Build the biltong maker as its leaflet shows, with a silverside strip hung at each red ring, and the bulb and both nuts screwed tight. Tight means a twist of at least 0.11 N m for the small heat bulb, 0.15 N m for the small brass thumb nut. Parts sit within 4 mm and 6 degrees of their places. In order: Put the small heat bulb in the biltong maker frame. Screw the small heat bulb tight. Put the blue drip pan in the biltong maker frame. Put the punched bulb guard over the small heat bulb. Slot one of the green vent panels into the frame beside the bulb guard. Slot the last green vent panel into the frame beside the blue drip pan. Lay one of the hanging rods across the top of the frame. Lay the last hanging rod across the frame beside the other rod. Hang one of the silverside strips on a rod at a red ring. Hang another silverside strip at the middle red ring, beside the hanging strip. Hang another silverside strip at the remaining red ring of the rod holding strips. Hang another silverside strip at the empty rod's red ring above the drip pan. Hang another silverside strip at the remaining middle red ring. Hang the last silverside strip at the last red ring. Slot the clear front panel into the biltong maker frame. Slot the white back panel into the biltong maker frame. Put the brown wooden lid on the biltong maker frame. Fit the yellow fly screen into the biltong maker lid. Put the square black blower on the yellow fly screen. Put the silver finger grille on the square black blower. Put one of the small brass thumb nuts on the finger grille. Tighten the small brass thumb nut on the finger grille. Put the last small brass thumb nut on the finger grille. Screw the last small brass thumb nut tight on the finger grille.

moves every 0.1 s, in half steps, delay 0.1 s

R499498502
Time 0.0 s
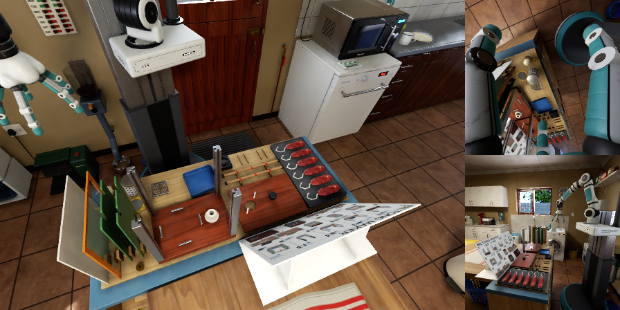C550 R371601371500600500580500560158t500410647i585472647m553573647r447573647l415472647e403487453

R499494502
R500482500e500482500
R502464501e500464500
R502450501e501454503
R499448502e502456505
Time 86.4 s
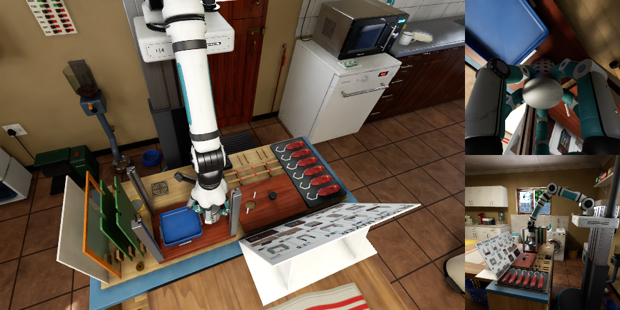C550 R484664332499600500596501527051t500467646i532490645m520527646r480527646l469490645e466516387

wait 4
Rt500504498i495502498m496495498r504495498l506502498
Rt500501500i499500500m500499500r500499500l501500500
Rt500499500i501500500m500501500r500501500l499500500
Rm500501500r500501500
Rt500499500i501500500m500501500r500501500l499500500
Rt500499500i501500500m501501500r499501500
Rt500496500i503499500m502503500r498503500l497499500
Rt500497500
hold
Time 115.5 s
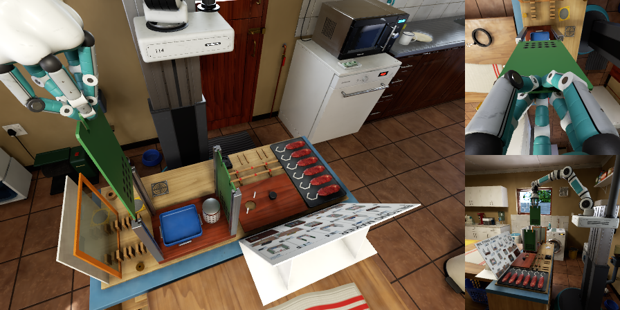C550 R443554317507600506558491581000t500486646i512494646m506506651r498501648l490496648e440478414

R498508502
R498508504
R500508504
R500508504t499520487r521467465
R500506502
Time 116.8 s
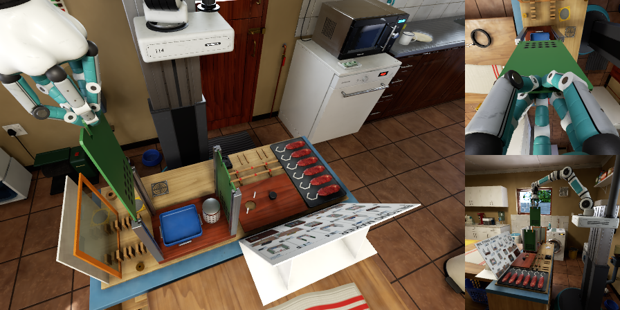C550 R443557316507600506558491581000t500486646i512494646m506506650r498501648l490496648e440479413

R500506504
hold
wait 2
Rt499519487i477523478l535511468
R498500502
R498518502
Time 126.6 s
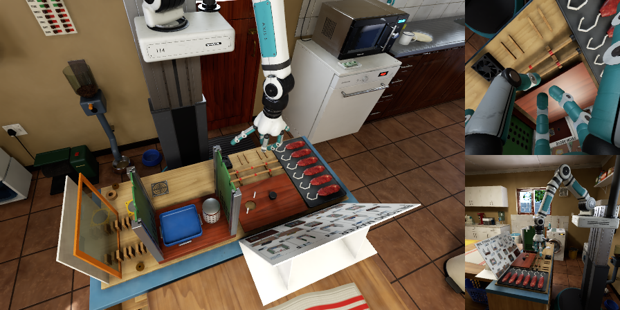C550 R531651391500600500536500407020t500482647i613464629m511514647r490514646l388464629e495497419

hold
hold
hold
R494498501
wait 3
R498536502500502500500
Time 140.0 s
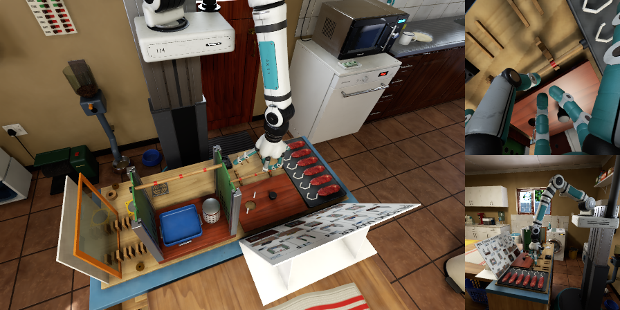C550 R534671382500600500535500406020t500482647i613464629m511514646r489514646l388464629e501514411

R496546502
R498532502
R498516502
hold
hold
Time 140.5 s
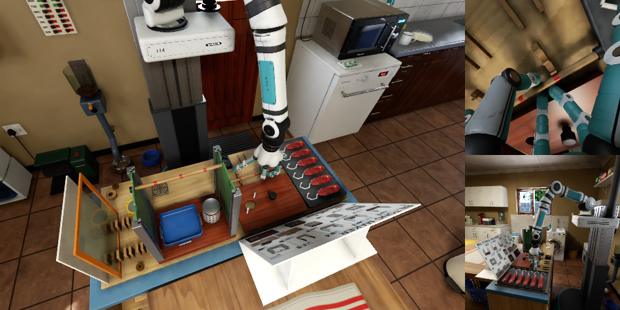C550 R534681382500600500535500406020t500482647i613464629m511514646r489514646l388464629e504524408

hold
Rt500502500m499499500r501499500
Rt500505500m497496500r503496500
Rt500505500
Rt500505500m497496500r503496500
Rt500505500m497496500r503496500
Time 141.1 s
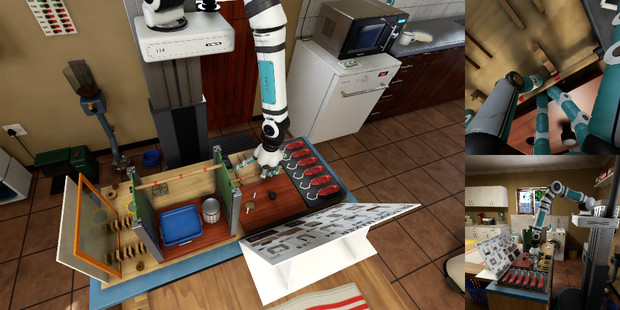C550 R534681382500600500535500406012t500486647i613464629m508511647r492511647l388464629e504524408

Rt500501500m498497500r503496500
Rt500504497i499500501m498498498r502498498
Rt500507495i496501504m497495496r503496496l504501504
R498496502t500509494i494502505m496495495r503495495l506502505
R498482500i494502505l506502505
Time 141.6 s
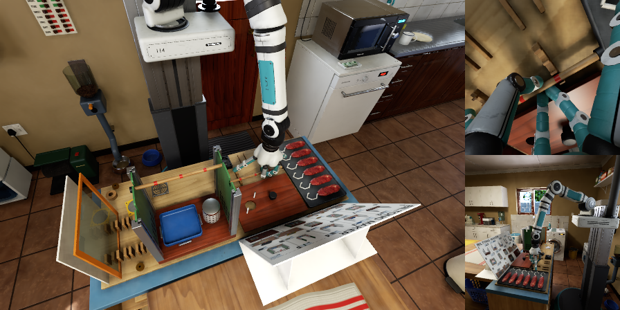C550 R534681382500600500535500406008t500488646i611464631m507510646r493510646l389464631e504524408

R494464499t500508496i494502505m497494497r503494497l506502505
R484440498i494502505l506502505
R470422495500500502500i494502504l506502505
R458408493i494502504l506502504
R451404492i494502504l503501502
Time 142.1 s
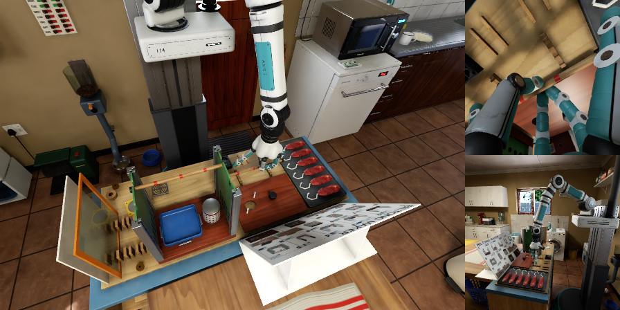C550 R530667381500600499535500406008t500488646i601467639m507510646r493510646l398467639e500514410

R449402490500500502500i493502504
R449402490500500504500l503501502
R449402490
R449404490i496501502
R449404488500500504500
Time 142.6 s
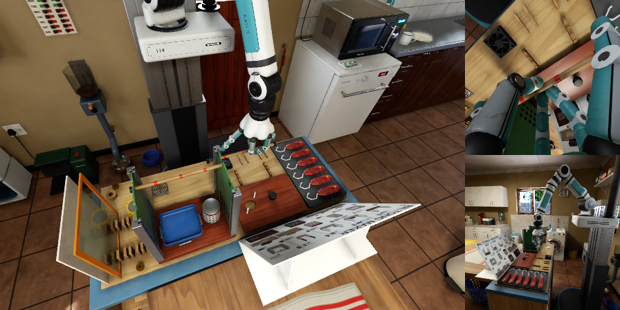C550 R517642378499600499535499406008t500488646i593470643m507510646r493510646l403469642e485492416

R449404486
R446408476i497501501
R444416462
R446428444500500504500
R448442428
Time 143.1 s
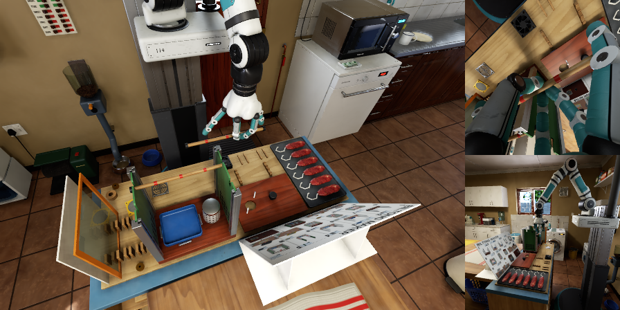C550 R503618371497600498535500406008t500488647i589471645m507510646r493510646l404469642e469477425

R451458414
R454472406
R459484403
R459490401
R459494401
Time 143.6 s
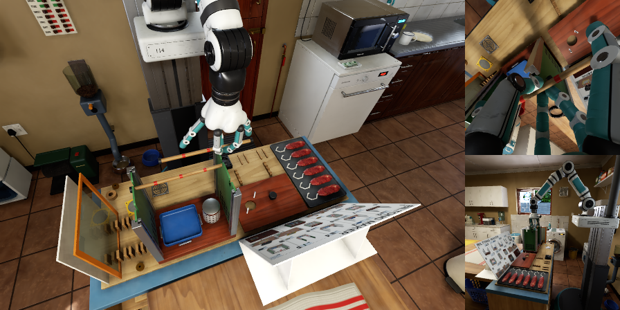C550 R490609344496600499535500406008t500488647i588471645m507510646r493510646l404469642e461480416

R460496405
R461502419
R465508434
R471508452
R481506468
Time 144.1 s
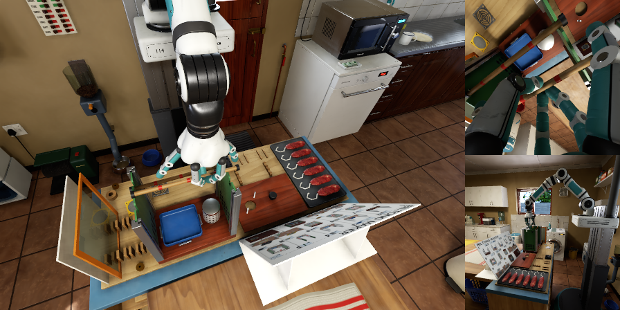C550 R482611325496600499535500406008t500488646i588471645m507510646r493510646l404469642e459488405

R490502485
hold
hold
hold
hold
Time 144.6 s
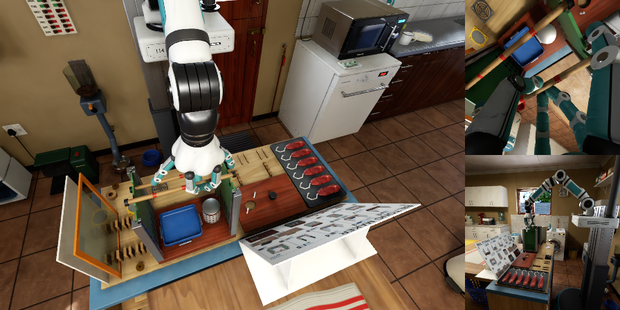C550 R480611322496600498535500406008t500488647i588471645m507510646r493510646l404469642e459490403

hold
R498502500500500498500
R498508500500500496500
R496510502502500496500
R496510502502500496500
R498510502
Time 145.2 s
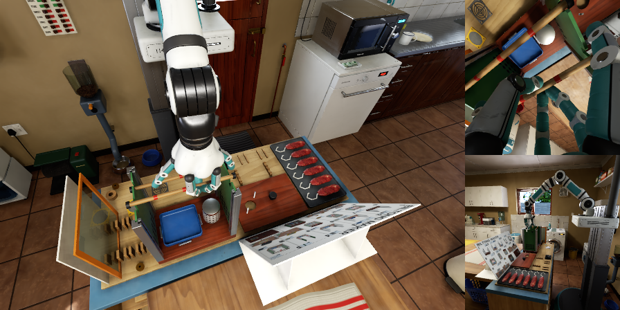C550 R480613321498600499535500406008t500488647i588471645m507510646r493510646l404469642e458491402

R498510502
R498510504t500507496m498493496r503493496
R498510504
R498510502
R498510502
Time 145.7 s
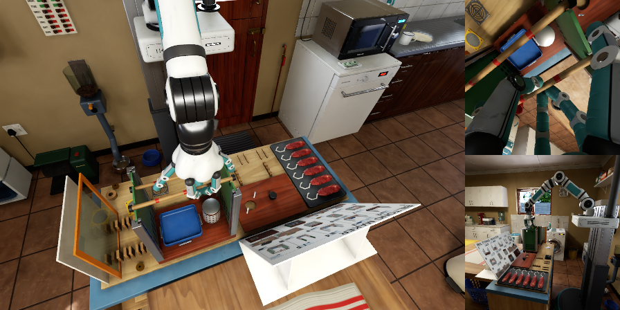C550 R480616321498600500535500406008t500488647i588471645m507509646r493509646l404469642e458492400

R498510502
R498510502
R498510502
R498510502
R498508502
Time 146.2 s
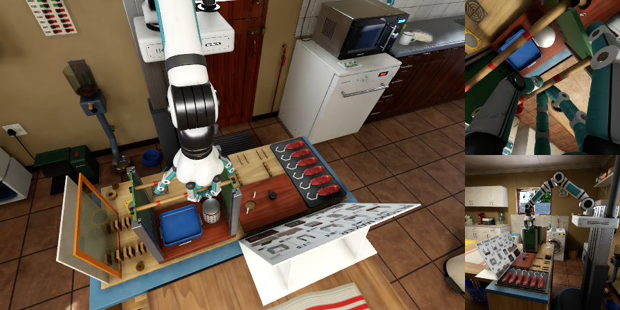C550 R480620321498600500535500406008t500488647i589471645m507509646r493509646l404469642e459494399

R498508502t500508496m498495497r502494497
R496510502
R496510502
R496506502
hold
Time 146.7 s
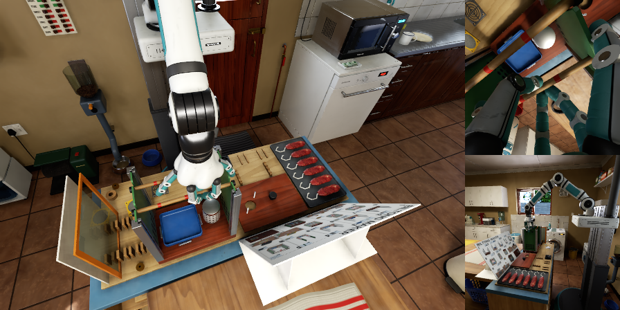C550 R481622321499600500535500406008t500488647i591471644m507509646r493509646l404469642e459495398

hold
Rt500504498i499500501m499497499r501497499
Rt500499500i499500500m500499500r500499500
Ri499500500m500501500r500501500
Rm501501500r499501500
Rt500500499
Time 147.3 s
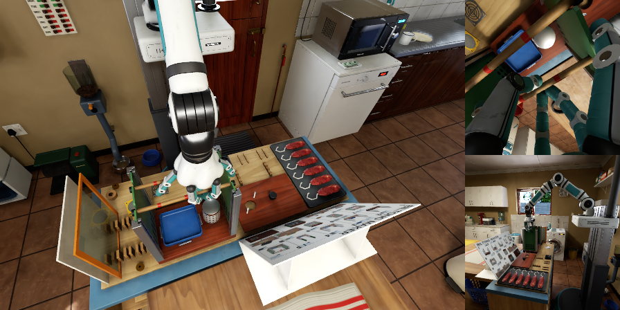C550 R480622321499600500535500406010t500486647i592470643m508510646r493510647l404469642e459495398

Rt500499500m501501500r499501500
Rt500495500i500500501m503504500r497504500l499500499
Rt500495500i510496495m503504500r497504500l491497494
Ri512496493l488496491
Ri516494488l488496490
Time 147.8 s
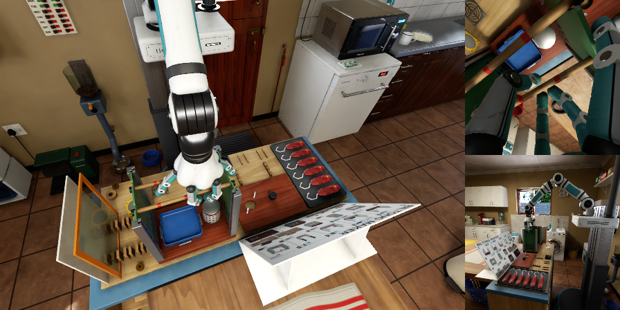C550 R480622321499600500535500406018t500482647i596469642m510513646r490513646l402468641e459495398

Rr499501500l493498494
Rm500501500l494498494
R500492502i504499497l494498495
R498480502l494498494
R498464502l496499496
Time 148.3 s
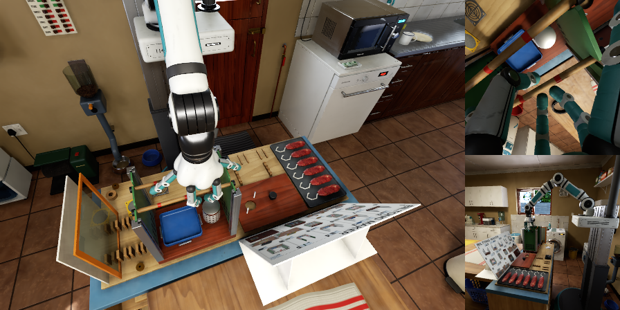C550 R480622321498600500535500406022t500481647i612463630m511515646r489515646l392465634e459495398

R498450502l496499496
R498442502
R498440502l496498496
R496454502
R496476502
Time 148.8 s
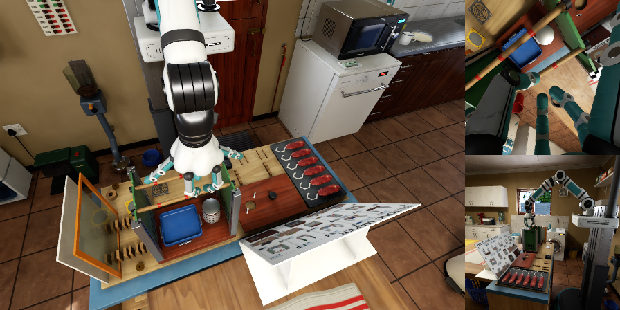C550 R480610321498600499535500406022t500481647i613463629m511515646r489515646l390465632e458489403

Rl497499497
hold
hold
Rt500497501m502503501r498503501
Rt500480506m512517506r488517506
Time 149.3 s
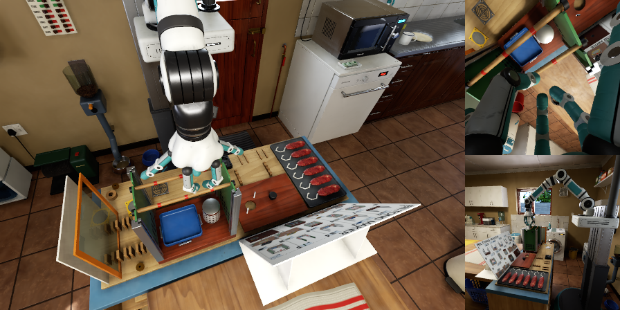C550 R480607321498600500535500406022t500481647i613463629m511515646r489515646l389464631e457488404

Rt500455507m525534507r475535507
Rt500448502m533545501r467545501
Rt500454494m528538496r473538496
Rt500471492m520527493r481527493
Rt500485495
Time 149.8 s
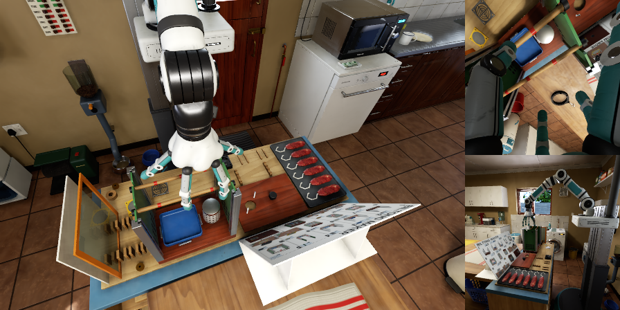C550 R480607321498600500535500406131t500425652i613463629m543559652r457559652l389464631e457488404

hold
hold
hold
R509500511500504500500t500509500m498498500r502497500l498500498
R519500524500508500500t500513500m496495500r504494500
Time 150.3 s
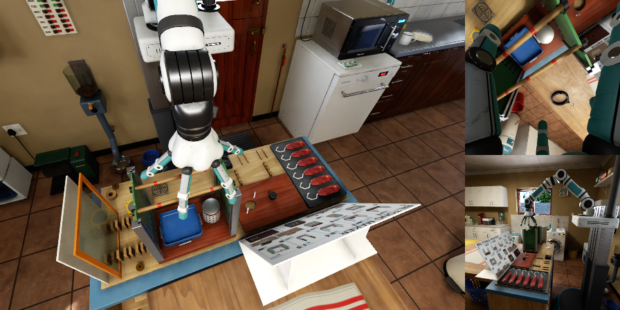C550 R480607321498600500535500406158t500410647i613463629m553573647r447573647l389464631e457488404

R528498535498510498500t500511500m494492500r505492500
R534496540498512498500t500508499m494492499r505492499l498499498
R535498544500516500500t500506499m494492499r506492499
R537500544500516500500t500505500m494492500r506492500
R539500547498516498500t500504500m494492500r506492500
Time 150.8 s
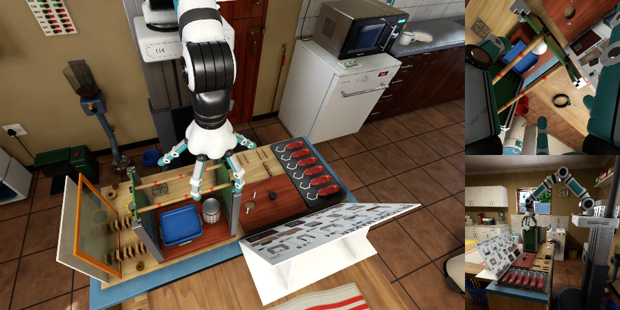C550 R488607330499600499525499403134t500426646i613463629m545561647r455561647l389464631e460485409

R539498547498516498500t500505500m494491500r506492500
R539500547500516498500t500507500m493491500r507491500
R539502547500516500500t500507500m493491500r507491500
R539506547500516500500t500507500m493491500r507491500
R537508546498518498500t500507500m493490500r507491500
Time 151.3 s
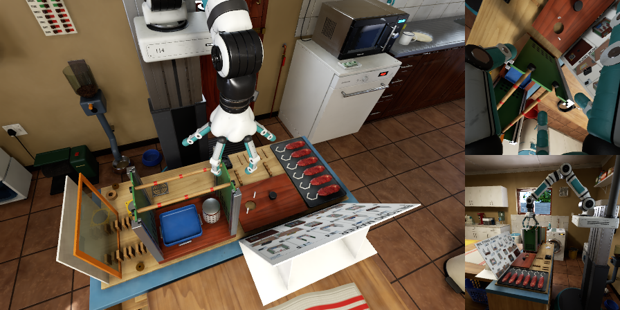C550 R499608342499600498510498401107t500435647i613463629m535549647r465548647l389464630e464482415

R535512546498518498500t500508500m493490500r507491500
R535514546500518498500t500508500m493490496r507490496
R535520546500518498500t500509500m493490492r507490492
R533524544500520498500t500510500m494491489r506491490
R530526542500520498500t500510498m494492490r506492490
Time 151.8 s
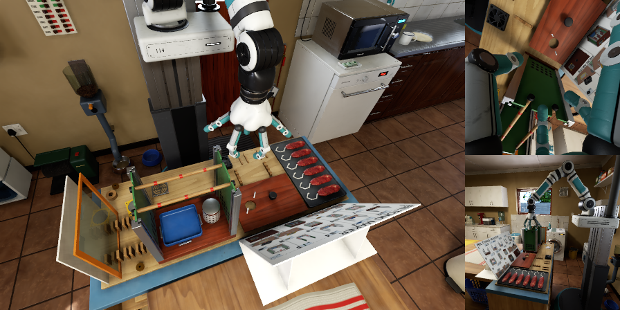C550 R510612354500600497493497400074t500447647i613463629m524533643r476533643l389464630e469481419

R530528542498518496500t500511494m494492494r506492493
R528534541498518498500t500511490m494492497r506492496
R526536539500520498500t500511489m494492499r506492499
R526540539500520498500t500510492m494492499r506491499
R524540537498518496500t500509496m497495500r506491500
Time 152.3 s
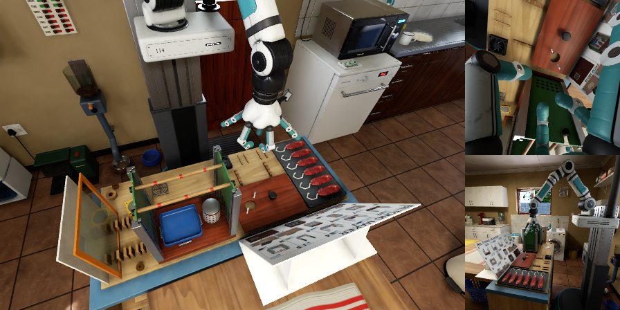C550 R519621365500600497475497403041t500465637i613463629m515520633r485521633l388464630e475483420

R522540537498518498500t500507499m497495500r503496500
R522540537500520498500t500506500m497496500r503497500
R524542537500520498500t500505500
R524540537500520498500t500506500r501498500
R524540539498518496500t500505500
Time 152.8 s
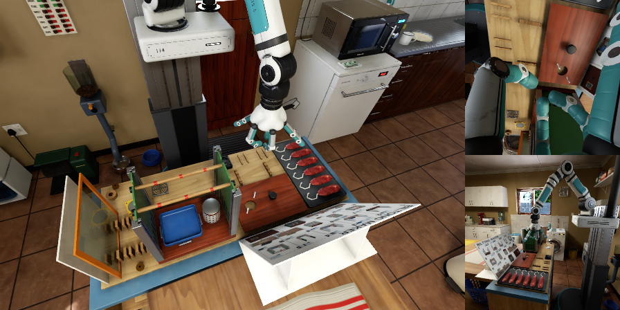C550 R526632374501600496458497409021t500477633i613463629m509513633r491513633l388464630e483487420

R524538539498520496500t500505500
R524538539500520498500t500501499m499499499r501499499
R526536537500520498500t500502498i498501501m498497498r502498498l501500500
R524538539500520498500t500501500i500500499m500499500r500500499l499500499
R524538541500520498500t500502499i499500500m499499499r501499499l499500499
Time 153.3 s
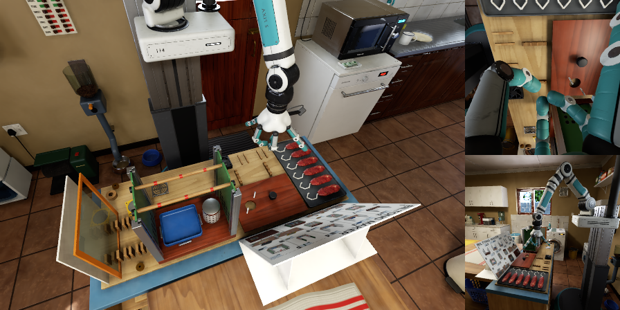C550 R533643384502600495442497419014t500483632i612464630m508512632r492511632l389464631e491493421

R526536541500520498500t500504498i497501503m499498498r501498498l500501500
R526536541500522498500t500501501i501500500m501501501r499501501l496499496
R526534539500522496500l496499496
R526534539500520496500i502499498l494498494
R526534541500520498500l496498496
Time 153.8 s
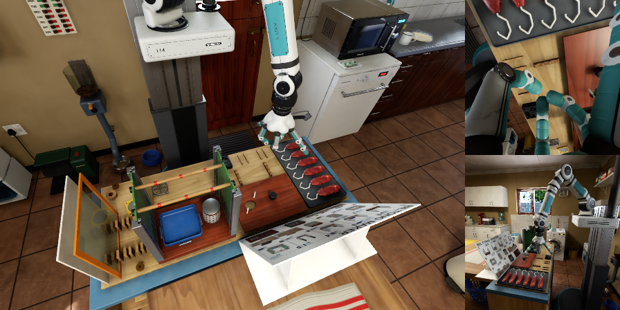C550 R541653394502600495427498432013t500485632i612464630m508511632r492511632l391465633e500500424

R528534541500522498500
R528534541500522498500
R526534541500520498500l496499496
R526532539500520498500
R524530537500520498500
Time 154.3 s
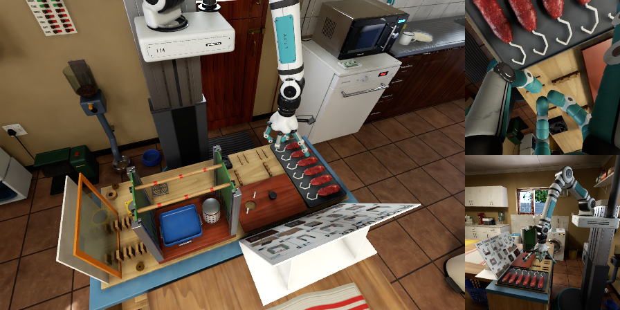C550 R549663405502600495415499447014t500485633i612463629m509512633r491512632l390464632e509508428

R519526532500516498500
R517522528500514498500
R513518524500512498500
R510514519500510498500
R506510517500508498500
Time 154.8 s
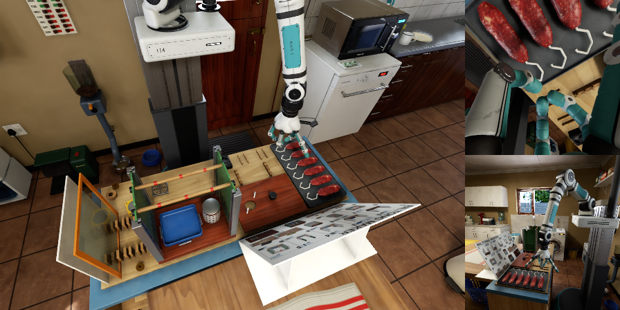C550 R555670413503600494408500461014t500485633i613463629m509512633r491512632l390464632e514514432

R505506513
R501502506500502500500
R500500502
hold
hold
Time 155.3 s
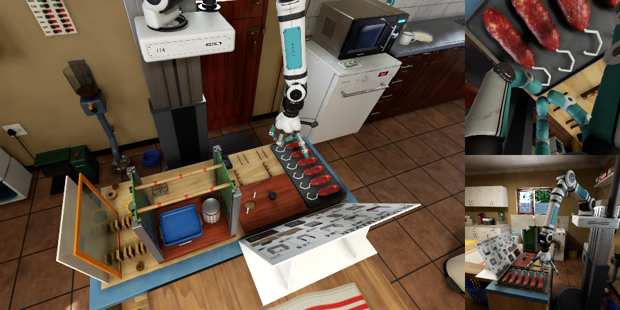C550 R556672415503600494407501464014t500485633i613463629m509512633r491512632l390464632e516516434

R496526502
R494554501498502500500
R494554501
R498536502
R498520502
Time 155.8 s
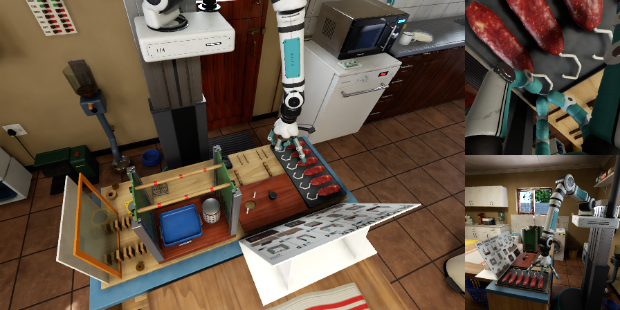C550 R556681415502600494406500465014t500485633i613463629m509512633r491512632l390464631e519524433

R498510502
R502502502
R504500504
R506500505
R506498505
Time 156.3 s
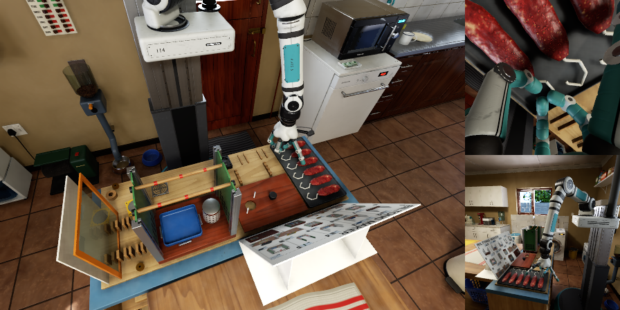C550 R556684416503600494406500465014t500485633i613463629m509512633r491512632l390464631e520527433

R502492502
R496486500
R484484496
R473488493
R473500493
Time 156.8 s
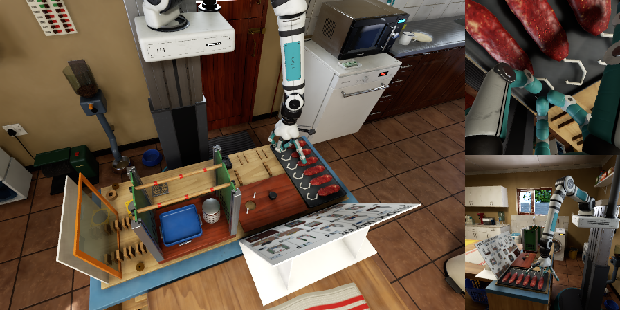C550 R556682416503600494406500465014t500485633i613463629m509512633r491512632l390464631e519525433

R483512494
R490516497504500500500
R496512500506500503500
R498504502
hold
